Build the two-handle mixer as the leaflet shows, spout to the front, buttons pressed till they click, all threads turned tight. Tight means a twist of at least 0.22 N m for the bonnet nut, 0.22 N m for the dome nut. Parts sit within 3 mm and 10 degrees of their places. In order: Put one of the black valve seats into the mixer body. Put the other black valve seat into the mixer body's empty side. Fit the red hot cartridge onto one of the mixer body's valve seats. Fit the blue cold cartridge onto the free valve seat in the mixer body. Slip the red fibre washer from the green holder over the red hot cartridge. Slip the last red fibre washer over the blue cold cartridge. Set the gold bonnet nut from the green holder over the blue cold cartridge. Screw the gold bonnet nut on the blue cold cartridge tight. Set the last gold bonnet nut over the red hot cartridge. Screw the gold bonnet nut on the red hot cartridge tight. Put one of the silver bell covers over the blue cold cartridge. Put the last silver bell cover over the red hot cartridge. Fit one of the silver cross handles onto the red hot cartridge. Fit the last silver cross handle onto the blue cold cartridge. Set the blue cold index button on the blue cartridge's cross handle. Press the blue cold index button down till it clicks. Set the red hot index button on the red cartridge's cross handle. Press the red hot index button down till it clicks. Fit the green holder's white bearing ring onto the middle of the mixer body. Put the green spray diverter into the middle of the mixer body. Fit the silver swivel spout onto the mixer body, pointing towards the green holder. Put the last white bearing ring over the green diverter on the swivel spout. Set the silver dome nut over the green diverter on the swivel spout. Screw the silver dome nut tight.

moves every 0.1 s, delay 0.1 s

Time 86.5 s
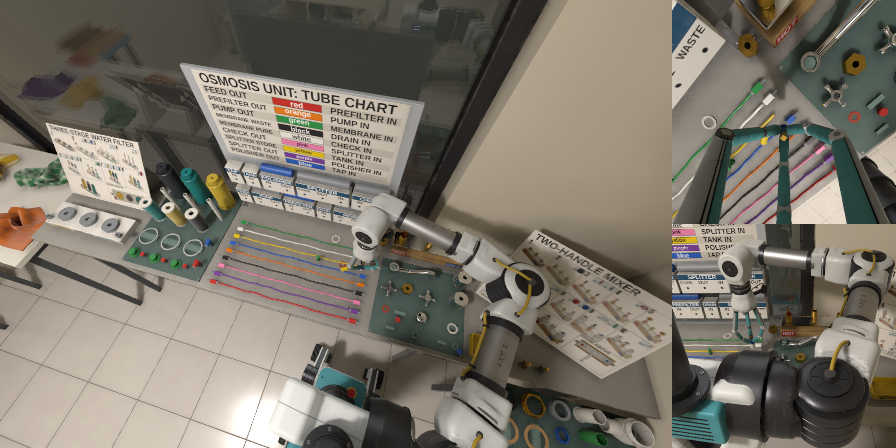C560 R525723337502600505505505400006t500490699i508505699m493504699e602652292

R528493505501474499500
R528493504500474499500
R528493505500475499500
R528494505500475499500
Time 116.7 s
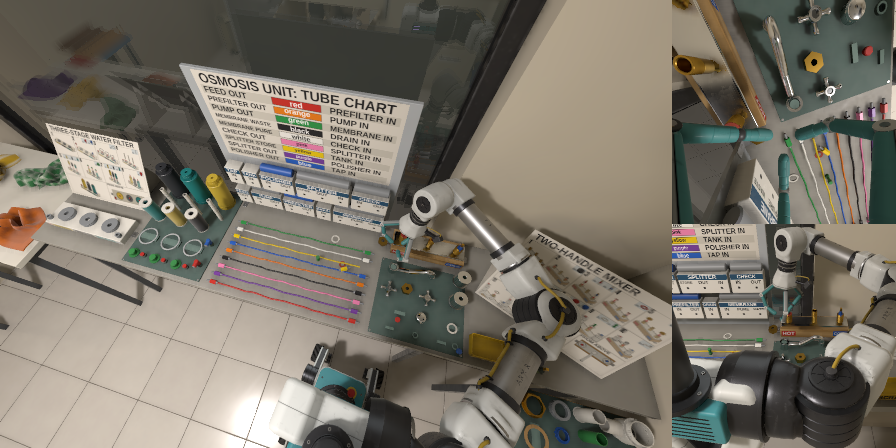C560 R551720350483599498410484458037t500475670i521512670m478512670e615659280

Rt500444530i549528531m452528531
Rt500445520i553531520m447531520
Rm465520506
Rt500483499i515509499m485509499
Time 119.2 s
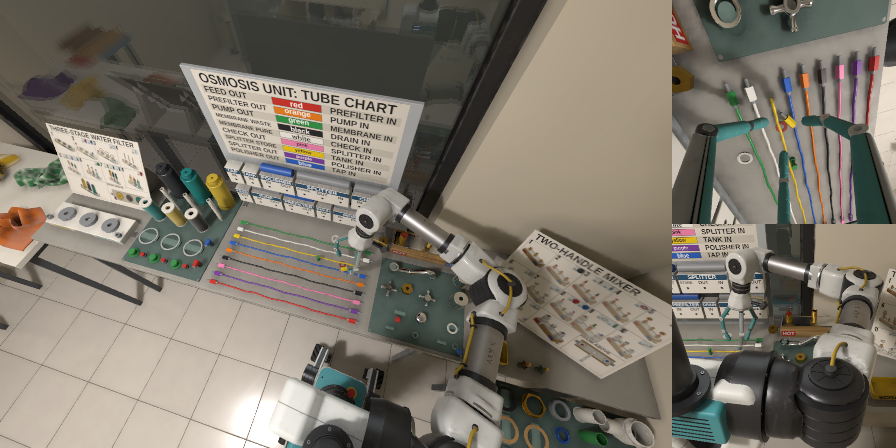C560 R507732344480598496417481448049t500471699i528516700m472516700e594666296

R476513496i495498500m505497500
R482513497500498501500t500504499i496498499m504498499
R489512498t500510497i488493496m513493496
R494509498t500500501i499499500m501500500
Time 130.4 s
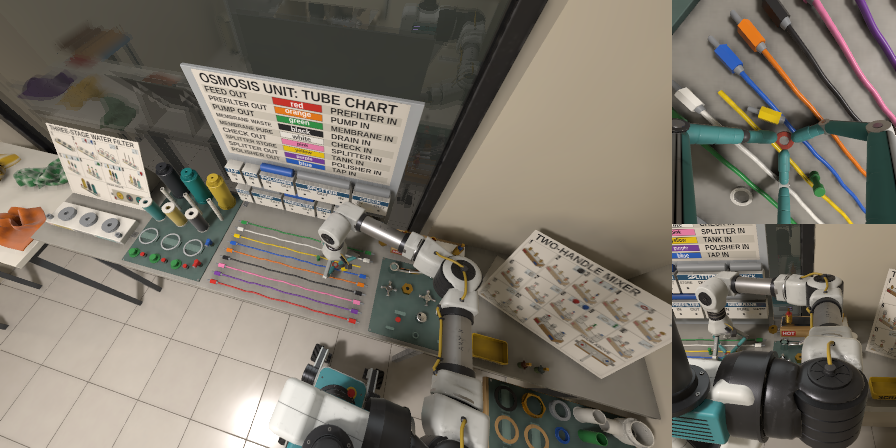C560 R499752347500600500400500495018t500485667i514508668m487507668e576670305

Rt500501500i498499499m502499499
Rt500505497i493496496m507496496
Rt500509494i488493492m512493492
R499502500t500510494i486492492m513493492
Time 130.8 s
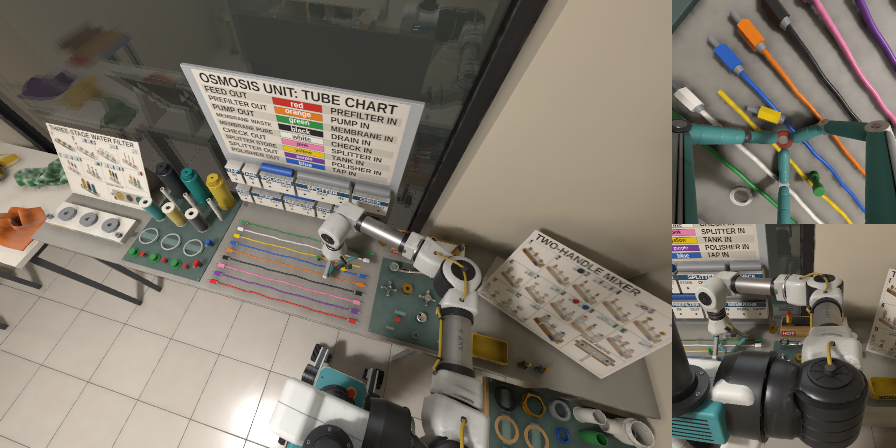C560 R499752347500600500400500494018t500485666i514508667m487507667e576670305

R499504499
R499507499i487492492
R499509499
R499511499
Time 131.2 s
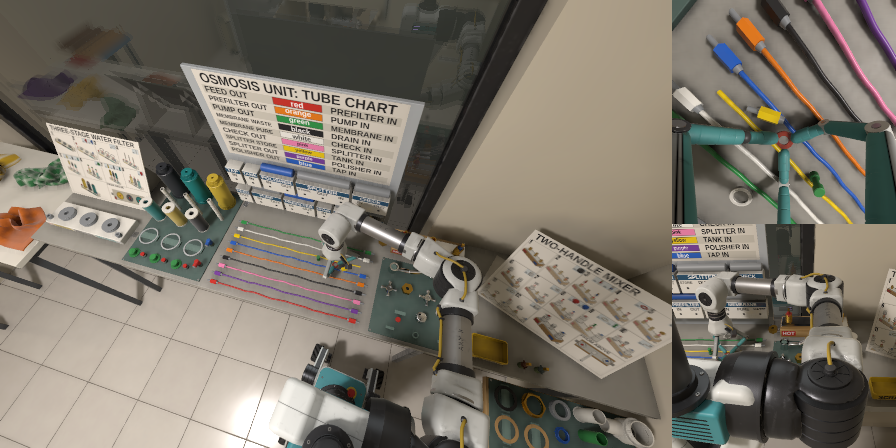C560 R499752348500600500400500494018t500485665i514509666m487507666e576670305

R499511500
hold
R499507499
R499504499
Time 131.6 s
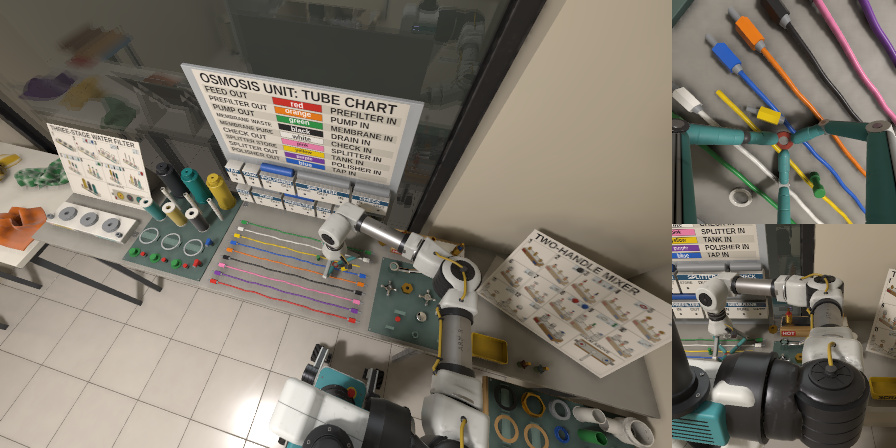C560 R498752348500600501400500494018t500485664i514509666m487507666e576671306

R499500499
R499497499
R499493499
R499490499
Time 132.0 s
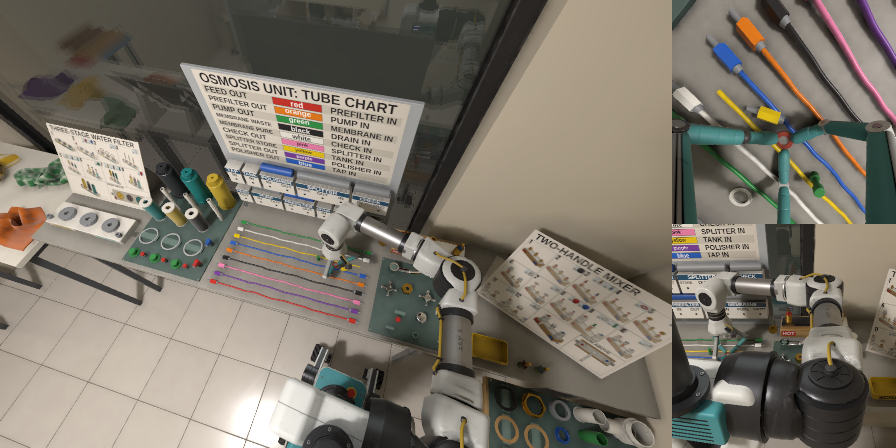C560 R499751347500600500400500494018t500485666i514509666m487507667e576670304

hold
R499494499
hold
Rm514493492
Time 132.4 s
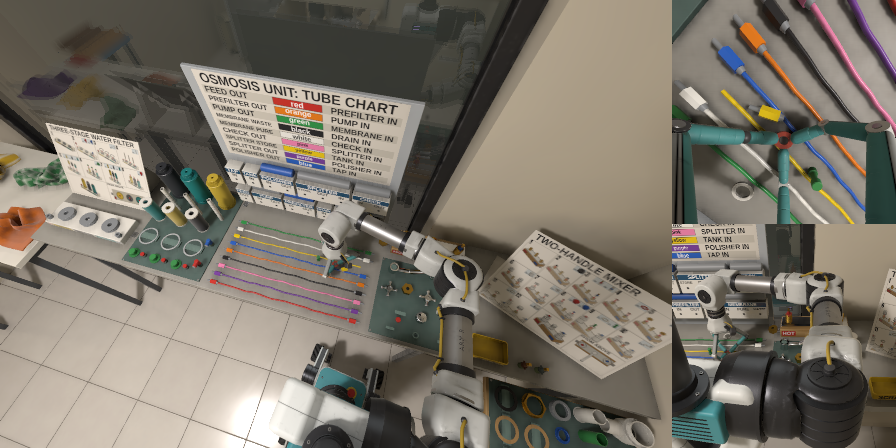C560 R499750347500600500400500494018t500485666i514509666m487507667e576669304

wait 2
R500491500
R504482499
R518475498
R535474496
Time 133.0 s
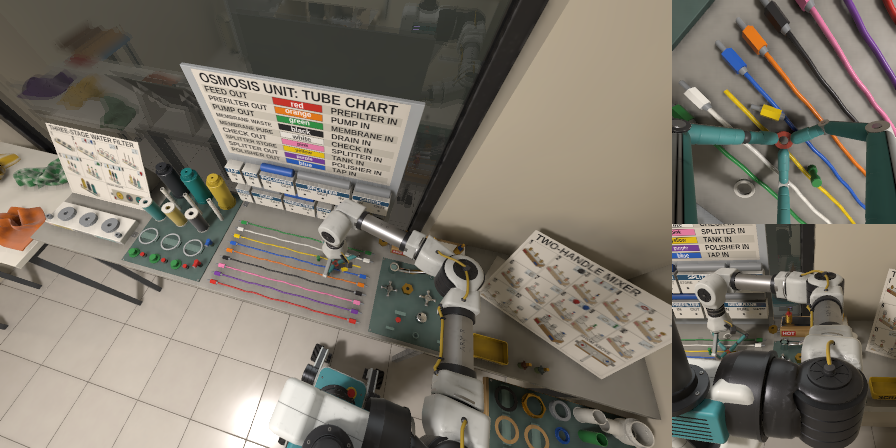C560 R500746347500600500400500494018t500485666i514509666m487507667e578667304

R552475495
R562476494
R568477493
R570478493i488492494m514493491
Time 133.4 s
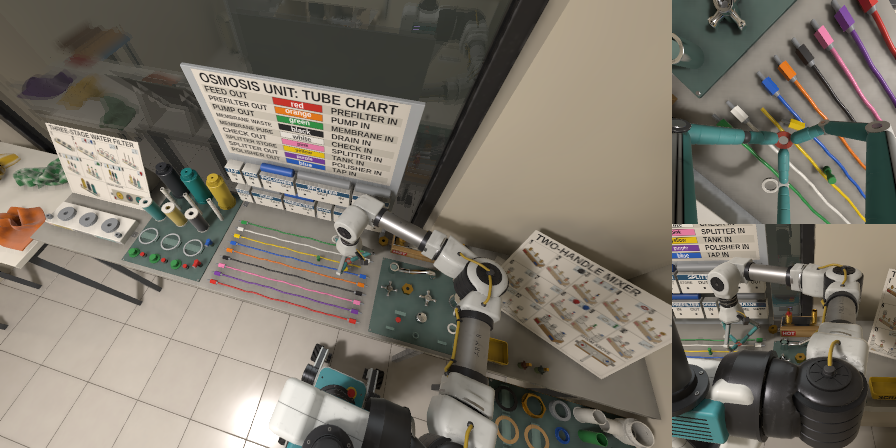C560 R516739346500600500400500494018t500485666i514509666m487507667e594662297

R570479495
R570480497
R570481499
R571481501
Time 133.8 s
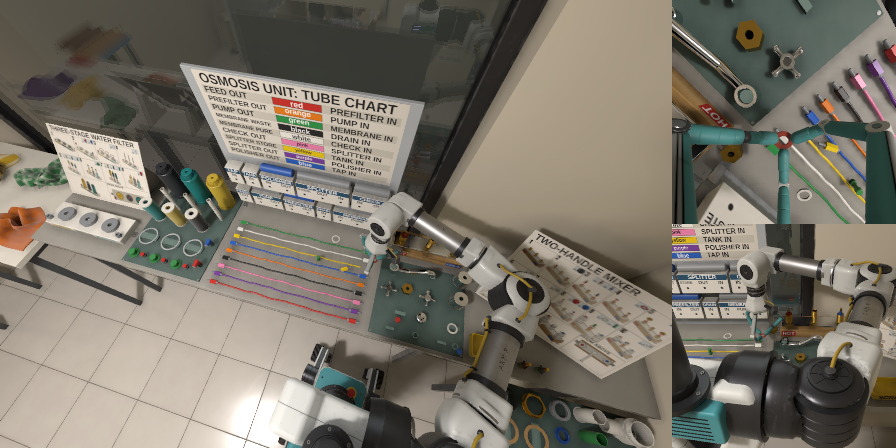C560 R539732344500600500400500494018t500485666i514509666m487507667e609659286

R571482503
R572483505
R571484507500499499500
R571484509
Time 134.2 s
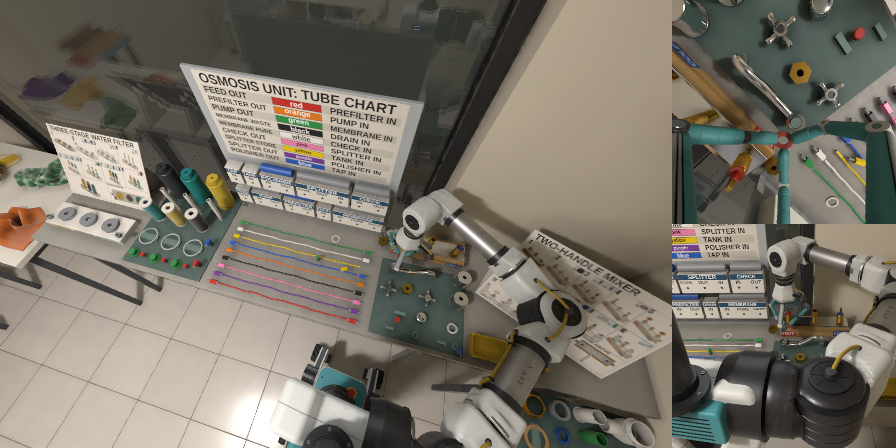C560 R565726345500600500400500494018t500485666i514509666m487507667e619657275

R571484511
R571485512e515492479
R571487513t500510494i489492495e512492482
R570489513
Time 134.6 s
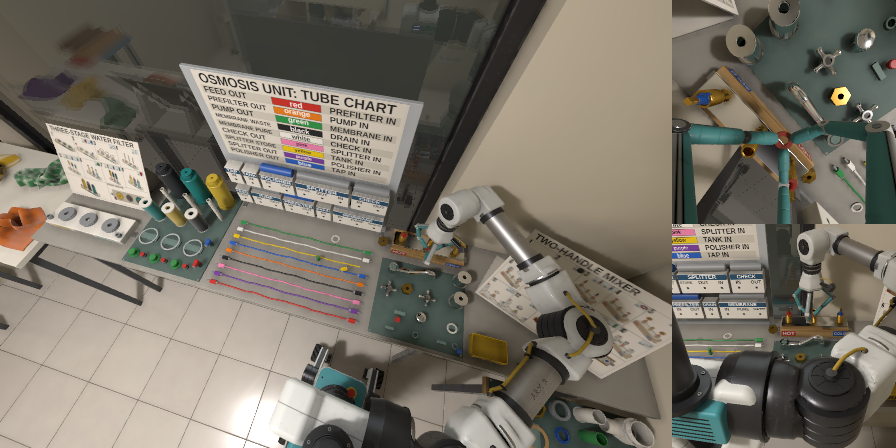C560 R586722349500600500400500494018t500485666i514509666m487507667e624654268

R565491512
R557494511
R541500508
R525506504
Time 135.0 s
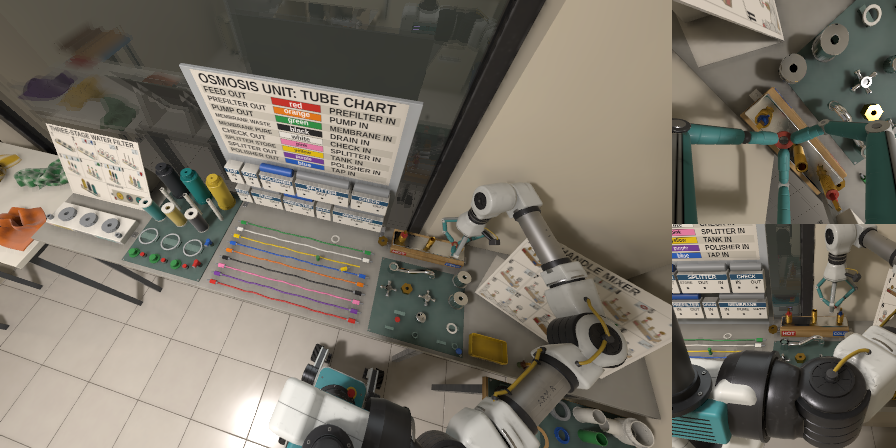C560 R608720353500600500400500494018t500485665i514509666m487507667e626653266

R511507501
hold
hold
hold
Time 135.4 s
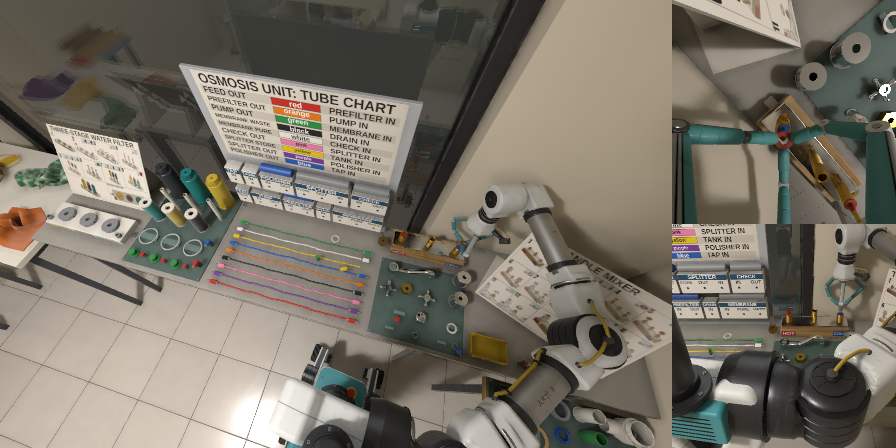C560 R611722353500600500400500493018t500485665i514509666m487507667e626654265

hold
R498499500
R498500501500499500500
R498501501
R498502501i489492495m515493490
R498503501
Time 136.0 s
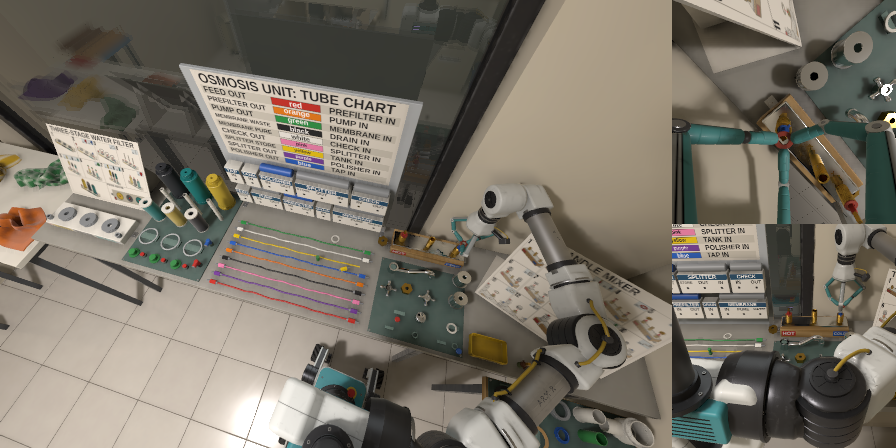C560 R611723354500600500400500493018t500485665i514509666m487507667e626654266

R498503500
R498503500
R499503499
R499504499
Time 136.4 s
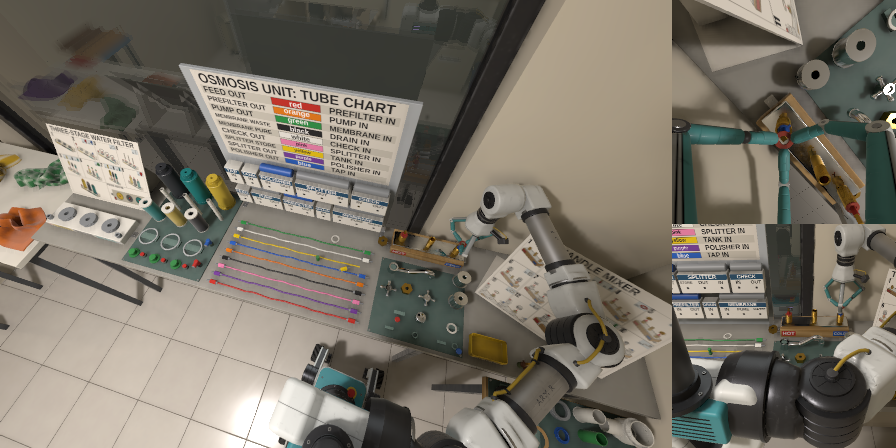C560 R611724354500600500400500493018t500485665i514509666m488507667e625655266

R499505499
R499506499
R499506500
R499505500
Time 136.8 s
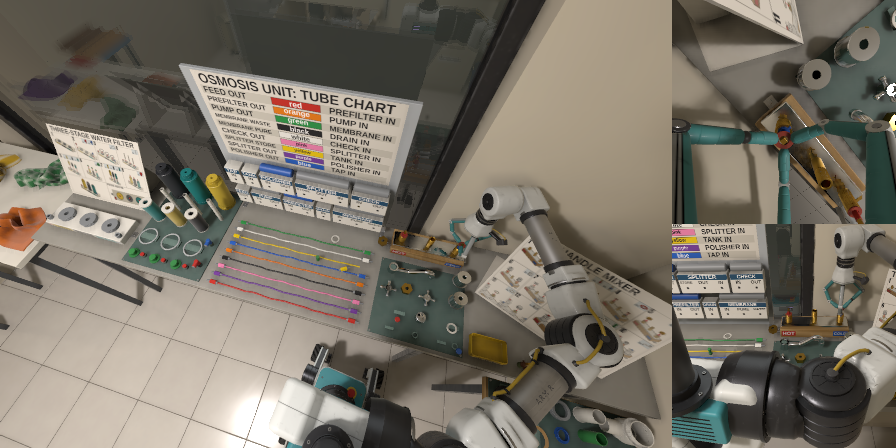C560 R611726354500600500400500493018t500485665i514509666m488507667e626656266

R499504500
R498504499
R498504499
R498504499
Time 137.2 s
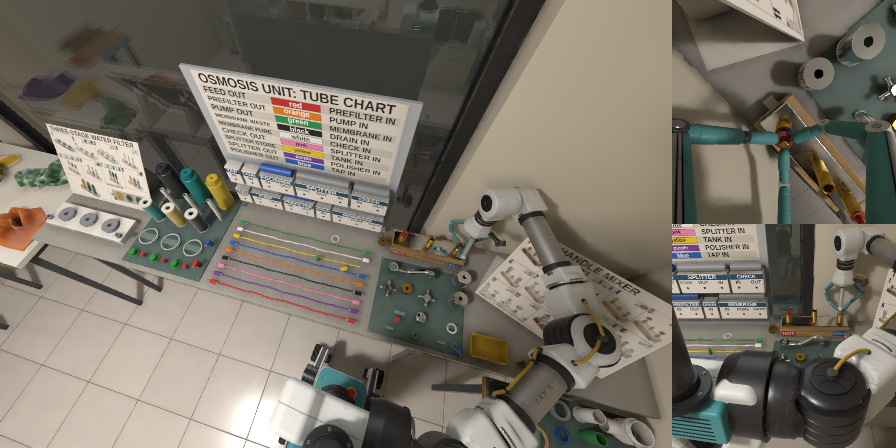C560 R611728354500600500400500493018t500485665i514509666m488507667e625657266

R499505499
R499505499
R499505499
R499503499
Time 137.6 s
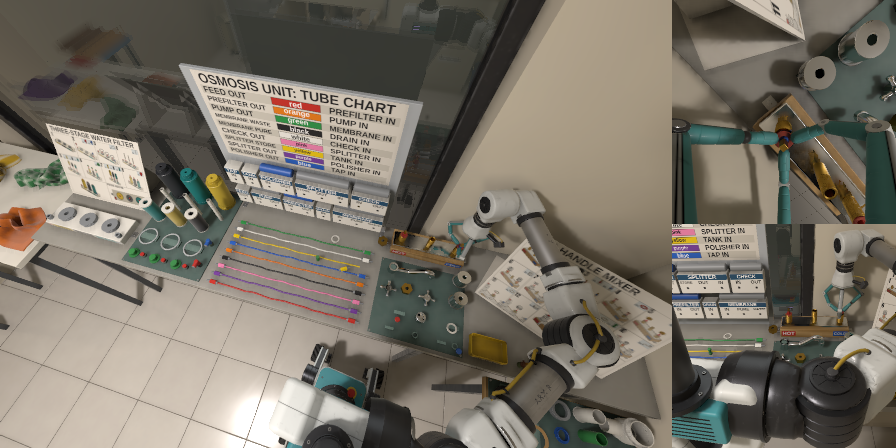C560 R611730354500600500400500493018t500485665i514509666m488507667e626658266

R499502499
hold
hold
R498499500
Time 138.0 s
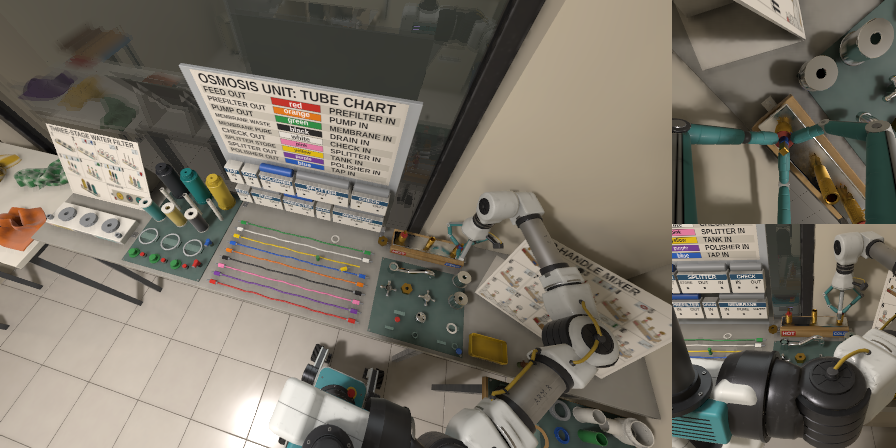C560 R611731354500600500400500493018t500485665i514509666m488507667e626658266

hold
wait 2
Rt500508496i491494497m511494493
Rt500503499i497498499m504498498
Rt500499500i500500501m499500500
